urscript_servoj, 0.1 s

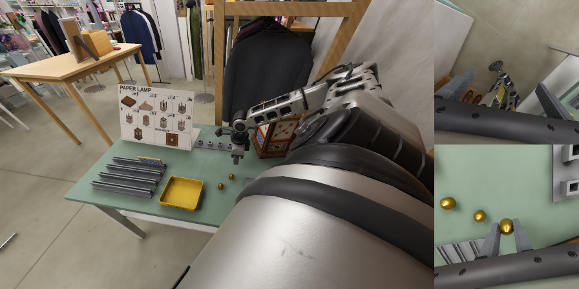R joints 20 88 -56 110 75 -57 -7, 295 -436 64, 0 0 -100, 53 -85 0, 24. L joints 109 105 -85 132 103 -111 81, 240 400 331, 0 0 -100, 79 -62 0, 110. Torso joints 458. Base. Head -50 45. Camera 92 -62 574, 46 -54 -71, -77 -64 0
servoj([0.3558, 1.5435, -0.9759, 1.9111, 1.3110, -1.0018, -0.1267]) # right
rq_move(200) # right
servoj([1.9075, 1.8265, -1.4879, 2.3040, 1.7913, -1.9288, 1.4182]) # left
rq_move(0) # left
set_torso([0.458])
set_base([0.000, 0.000, 0.0000])
set_head([-0.8718, 0.7838])

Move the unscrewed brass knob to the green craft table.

servoj([0.3323, 1.4921, -0.9943, 1.8637, 1.2674, -0.9685, -0.0886]) # right
rq_move(255) # right
set_head([-0.8689, 0.7842])
